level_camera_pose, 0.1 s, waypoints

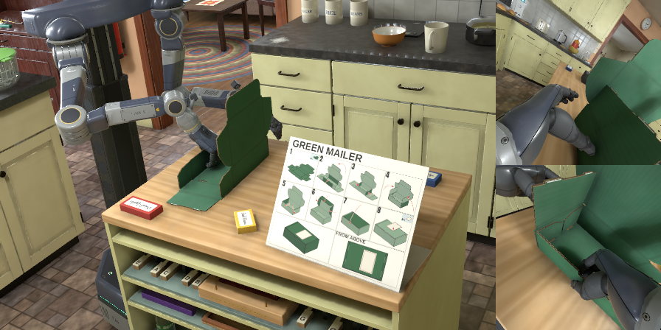R -202 865 1721, -16 96 25, 95 21 -22, 0, tips 17 41 123, 21 54 124, 3 51 123, -12 47 120, -27 53 109. L -39 823 1802, -17 29 -94, -97 13 21, 96, tips 14 11 123, 21 -104 125, 4 -104 126, -13 -105 121, -28 -103 103. Base. Camera 885, -4 46 89, 100 9 0
R450716680484596525595521478000t500500500i500500500m500500500r500500500l500500500 L490706701483529406403513521096t500500500i500500500m500500500r500500500l500500500 B500500500

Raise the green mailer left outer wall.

R450718681484596525595521479000t505541474i499478489m502491495r500498500 L489706700496529404401513509095t507497502
